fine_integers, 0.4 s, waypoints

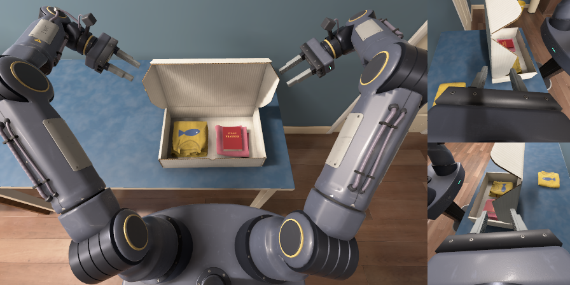R 546 -237 279, -21 79 -58, 97 25 -1, 50. L 569 264 283, -13 -80 -59, -98 19 -4, 50. Base. Head 0 60. Camera 40 0 737, 49 0 -87, 0 -100 0
54622,-23736,27904,-13974,-18018,-7169,4993,56895,26351,28295,14625,-18000,7852,5009,0,0,0,-6,10513

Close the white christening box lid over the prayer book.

54627,-23722,27924,-13961,-18012,-7175,4993,57545,25879,28015,14532,-17727,7566,5009,-5,-13,0,-12,10511
